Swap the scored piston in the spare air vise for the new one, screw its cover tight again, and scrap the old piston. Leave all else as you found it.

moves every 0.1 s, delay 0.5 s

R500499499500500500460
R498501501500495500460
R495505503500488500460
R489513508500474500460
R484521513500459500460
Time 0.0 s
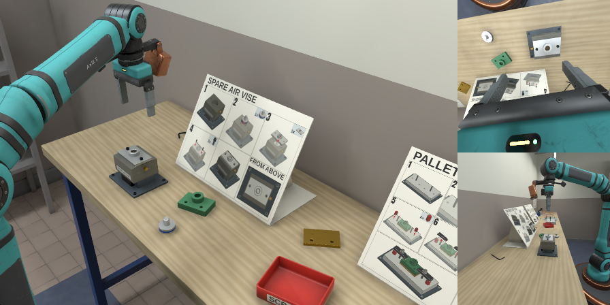C532 R438636532500600500428500569110

R479528518500446500479
R476531521501439500500
R475532522501436500500
R475532522501435500500
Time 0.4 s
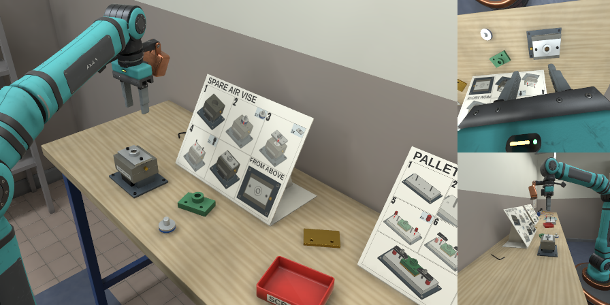C532 R438637533500600500423500564046

R476535521500439500500
R479539518500446501500
R484538513500461501500
R491533507500477501500
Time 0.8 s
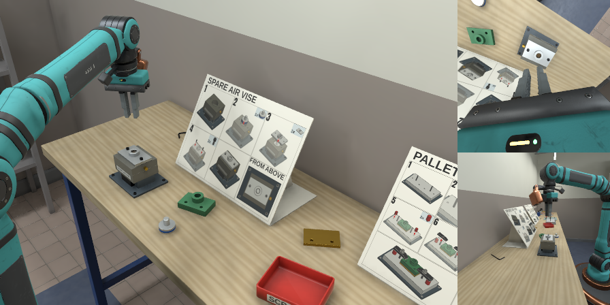C532 R431647539500600500400500510015

R496521502
R499511500
hold
hold
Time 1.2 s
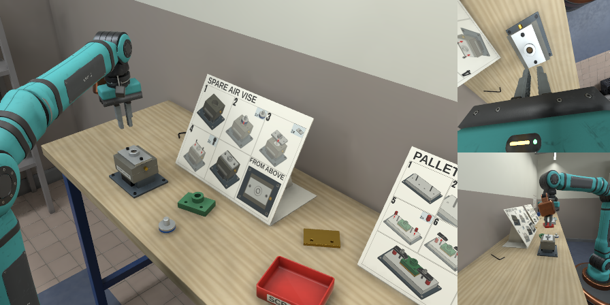C532 R424659547501600500416500445015

hold
hold
hold
hold
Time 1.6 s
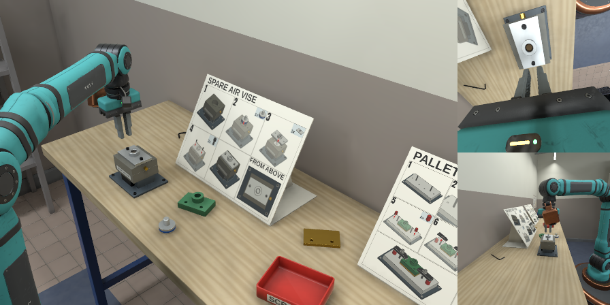C532 R422666548500600500425500434015

hold
hold
hold
R500498497
R500497497
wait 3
R500500498
R500505499
R501512499
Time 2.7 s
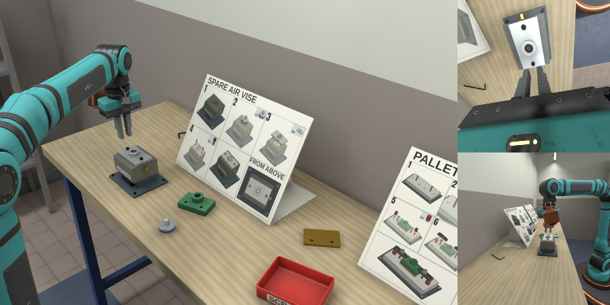C532 R422666548500600500424500435015

R501519500501499500500
R501524500
R500523499
R500519500
R499512505
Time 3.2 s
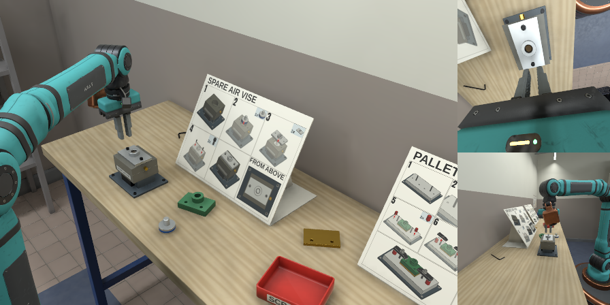C532 R422667548500600500424500435015

R499505508
R505501501
R511499490
R509499484
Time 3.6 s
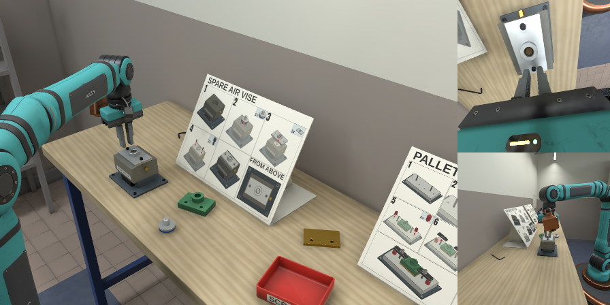C532 R423675548500600500425500434015

R501499485
R490498496500500499500
R483498508
R489498515
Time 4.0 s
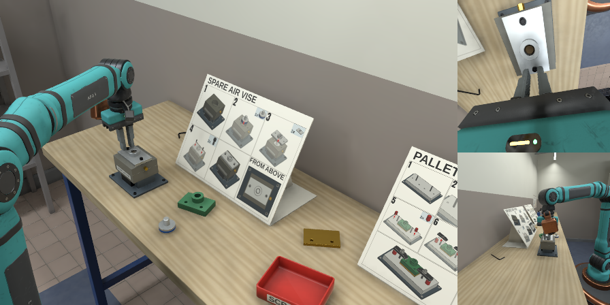C532 R423677550500600500425500434016

R498499514
R510499501
R517499489
R512499482
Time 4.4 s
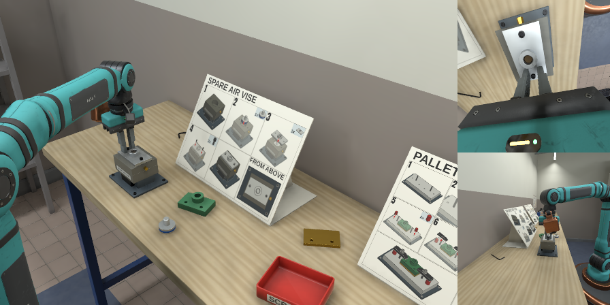C532 R423677546500600501425500434015

R502499484
R489499496
R482498508
R488498516
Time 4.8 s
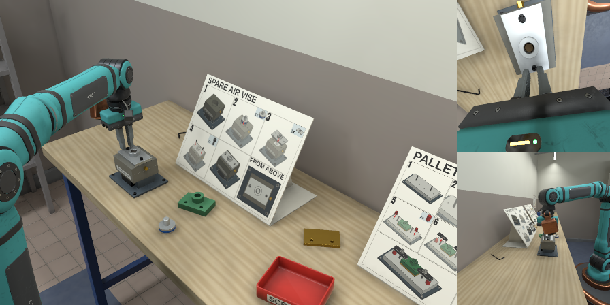C532 R422677550500600500425500434016

R498499513
R510499501
R517499489
R512498482
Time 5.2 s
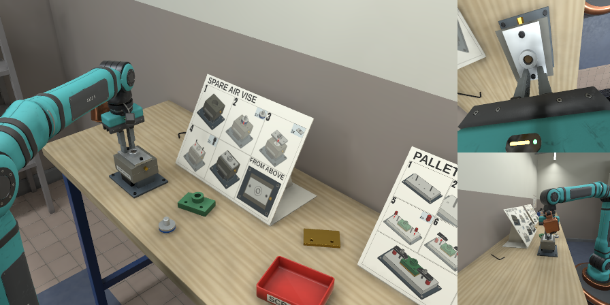C532 R423677546500600500425501434016

R502498484
R489499496
R482499509
R488499516
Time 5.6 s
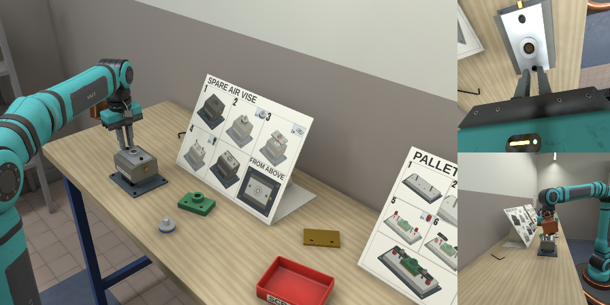C532 R422677550500600500425500434016

R497499514
R510499501
R517499489
R512499482
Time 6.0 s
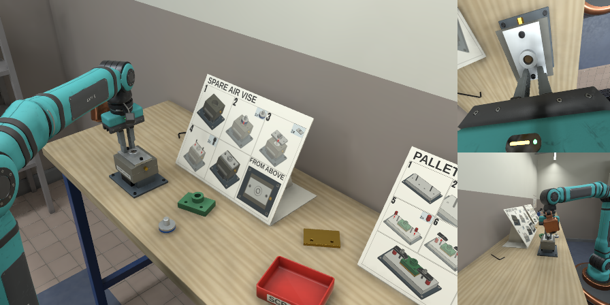C532 R423677546500600500425501434016

R503499484
R490499496
R483499508
R488499515
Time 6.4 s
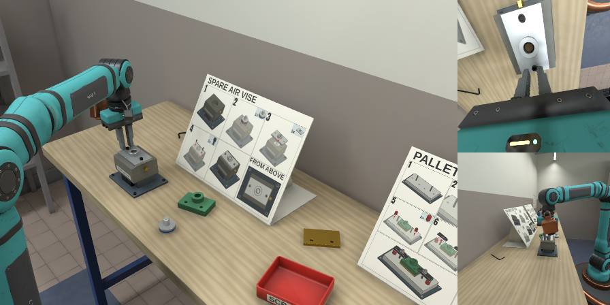C532 R422677550500600500425500434016

R498499513
R510498501
R517498489
R511498482
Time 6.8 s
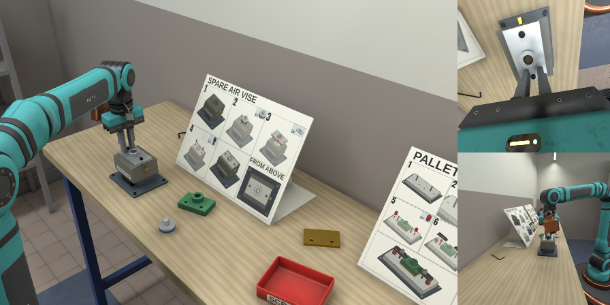C532 R423677546500600500425501434016

R502498484
R489499496
R483499508
R490499510
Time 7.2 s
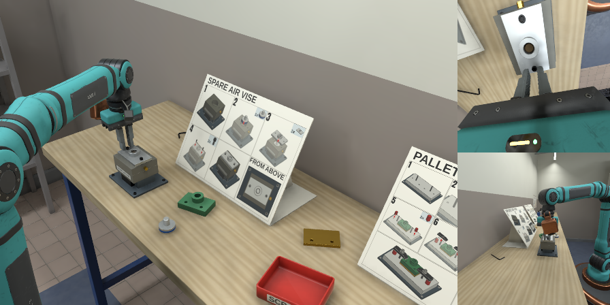C532 R422677550500600500425500434016

R499499504
R505498498
hold
R503499498
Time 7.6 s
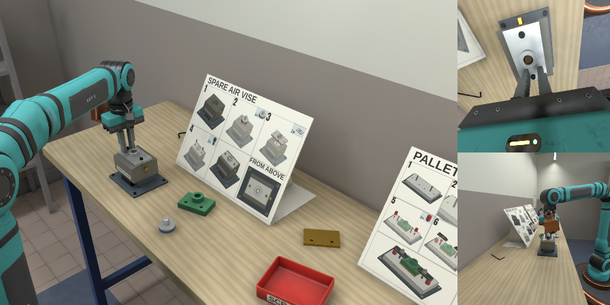C532 R423677546500600500425501434016

hold
hold
hold
hold
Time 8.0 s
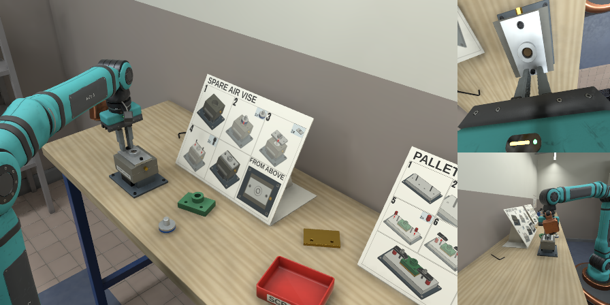C532 R422677548500600500425500434015

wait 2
R498498504
R498498508
R504498502
R511499491
R509499484500501500500
R501499484
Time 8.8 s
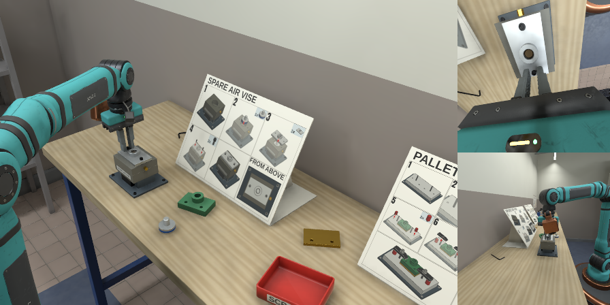C532 R423677548500600500425500434015

R489499496
R483498508
R488499515
R497499513
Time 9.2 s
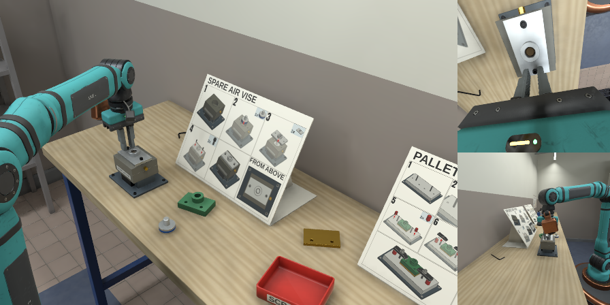C532 R424677548500600500425500434016

R510499501
R517498489
R512498482
R502498484
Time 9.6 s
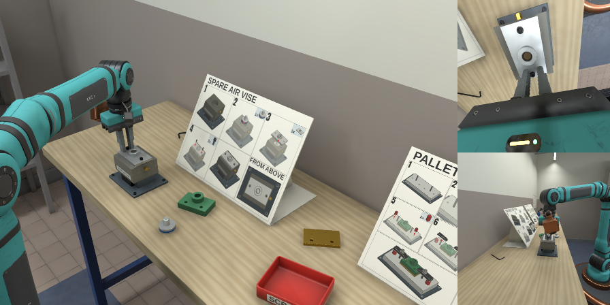C532 R422677548501600500424500435016

R489499496
R482499509
R488499515
R497499513
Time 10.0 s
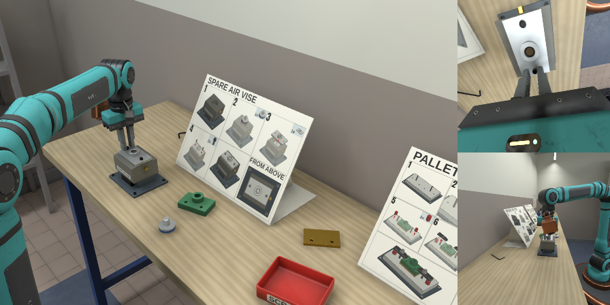C532 R424677548500600500424500435015

R510499501
R517499489
R511499482
R502499484
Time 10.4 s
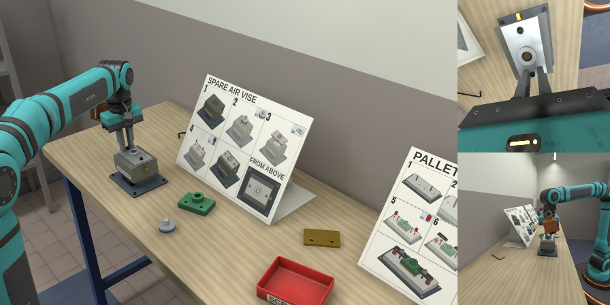C532 R422677548501600500424500435016

R489499496
R483499509
R488499516
R497499513
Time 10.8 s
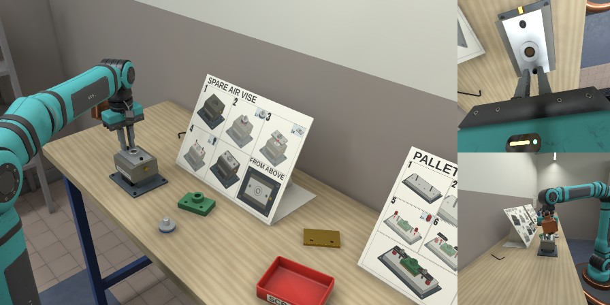C532 R424677548500600500424500435015

R510499501
R517498489
R511498482
R501498484
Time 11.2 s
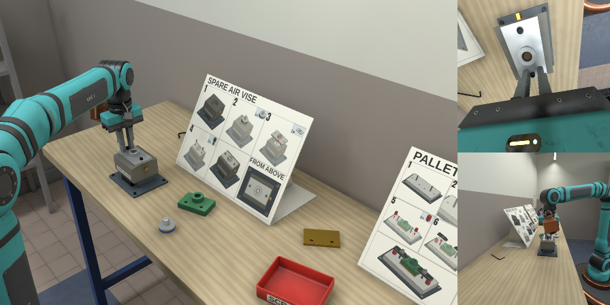C532 R422677548500600500424500435016

R489499496
R483499509
R488499516
R497499514
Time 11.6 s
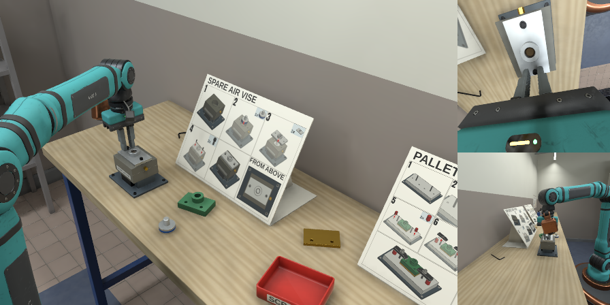C532 R424677548500600500424500435015

R510499501
R517499489
R511499482
R501499484
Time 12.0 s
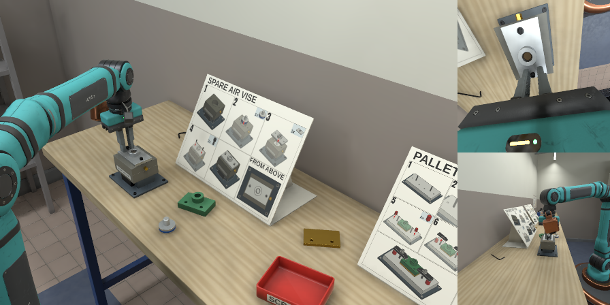C532 R422677548501600500424500435015

R489499496
R483498508
R488498515
R497499513
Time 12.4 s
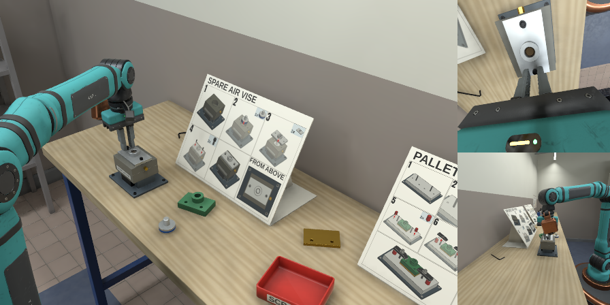C532 R424677548500600500424500435015

R510499501
R517499489
R511498482
R501498484
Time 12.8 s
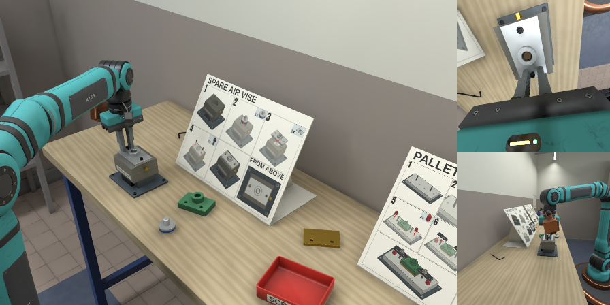C532 R422677548501600500424500435015

R489499497
R483499509
R488499515
R498499513
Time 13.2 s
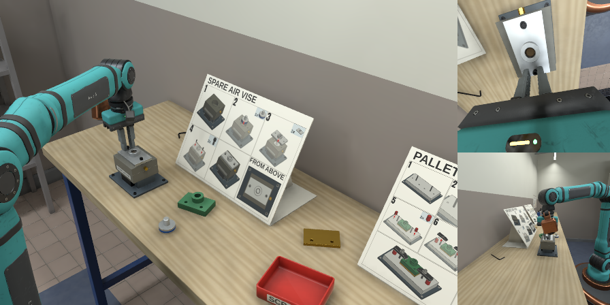C532 R424677548500600500424500435015

R511499500
R517499489
R511499482
R501499485
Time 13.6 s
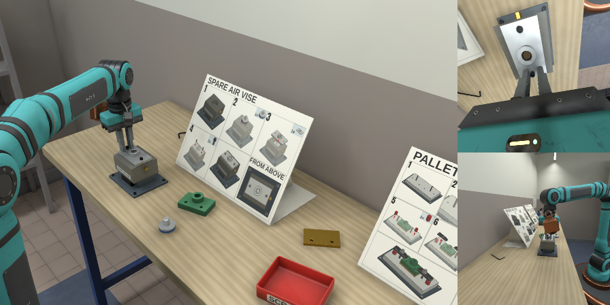C532 R422677548500600500424500435015

R488499497
R483498507
R490499509
R500499503
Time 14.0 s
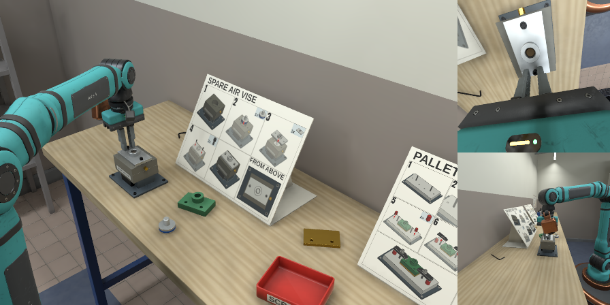C532 R424677548500600500424500435015

R505498497
hold
hold
R501499499
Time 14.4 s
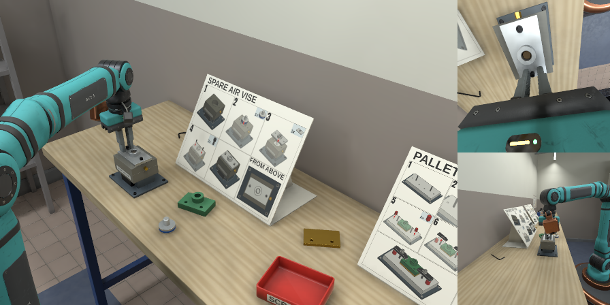C532 R422677548500600500424500435016

hold
hold
hold
R500492499
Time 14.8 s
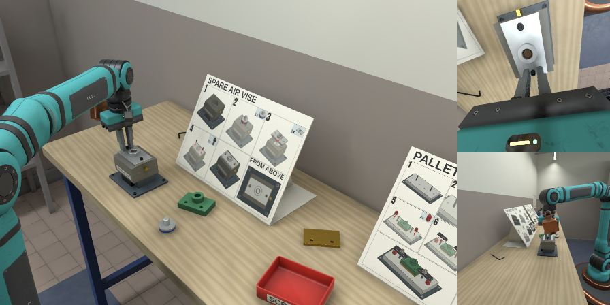C532 R422677548500600500424500435015

R501487498
R504484494
R509486489
R518491479
R527495470
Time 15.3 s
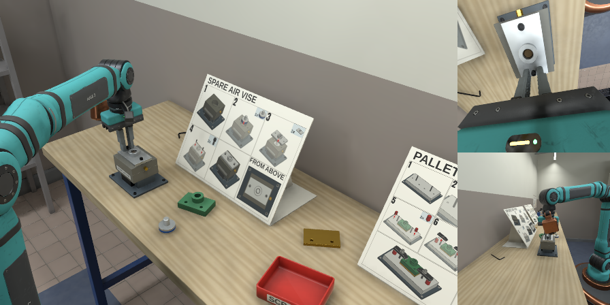C532 R423677548500600500424500435015

R531498465
R530500466
R522503475
R513507485
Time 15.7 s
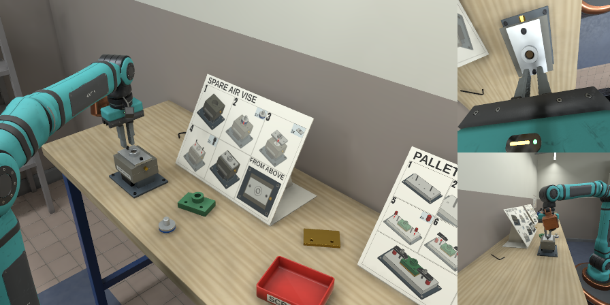C532 R424673546500600500424500435015

R505510493
R501512498
R499509504
R499505509
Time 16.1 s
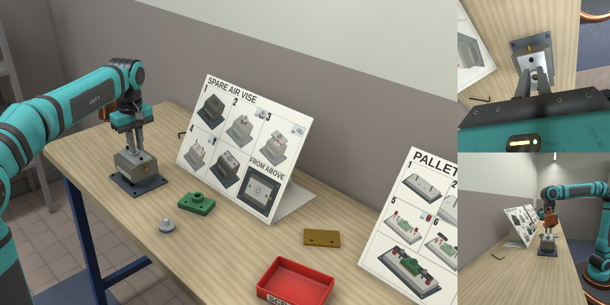C532 R433672536500600500424500435015

R505501502
R511499490
R509499484
R501499485
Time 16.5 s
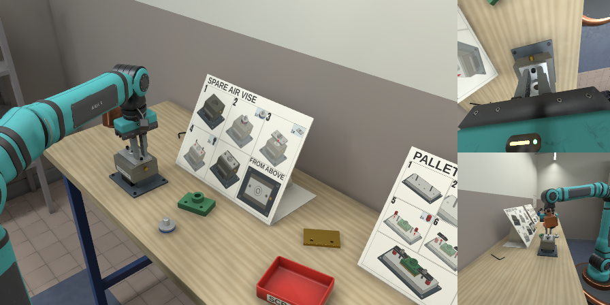C532 R435676534500600500424500435015

R489499496
R482498508
R488499516
R497499514
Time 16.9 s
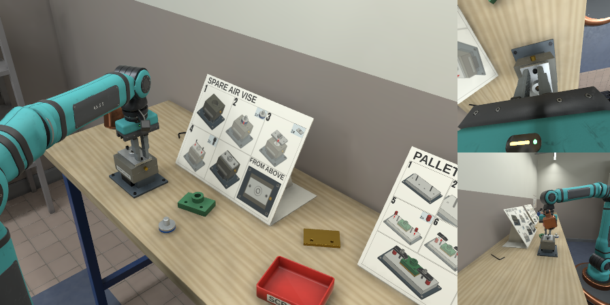C532 R436677534500600499424499435016

R510499501
R517499489
R511498482
R502499484
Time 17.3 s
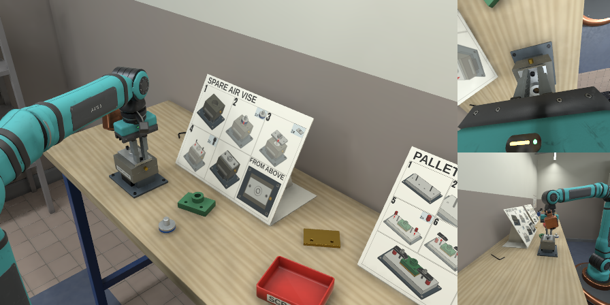C532 R435677533501600500424500435016

R489499496
R483499509
R488499516
R497499514
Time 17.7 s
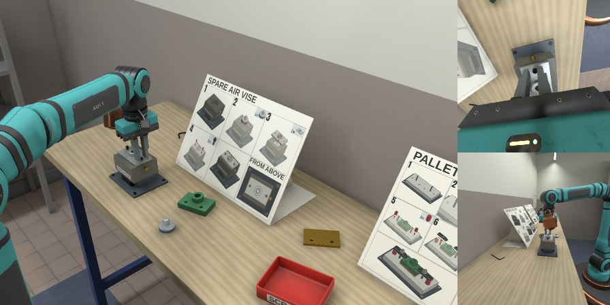C532 R436677534500600500424500435016

R510499501
R517499489
R511498482
R501498484
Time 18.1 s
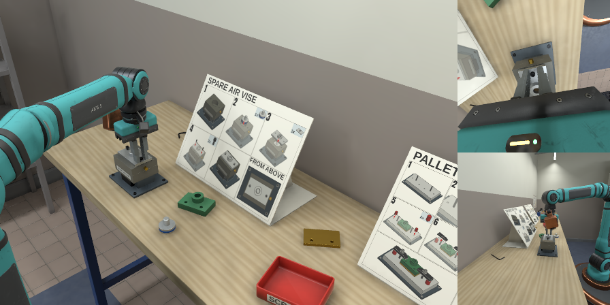C532 R435677533501600500424501435016

R489499496
R483499509
R488499516
R497499513
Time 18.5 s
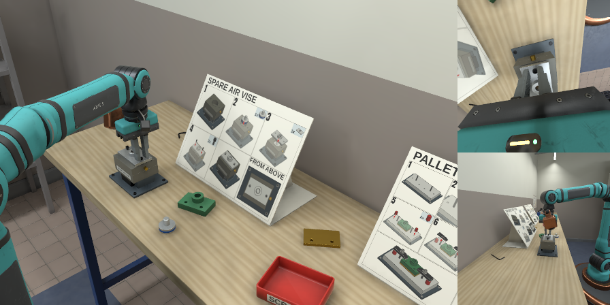C532 R436677534500600500424499435015

R510499501
R517499489
R511498482
R502498484
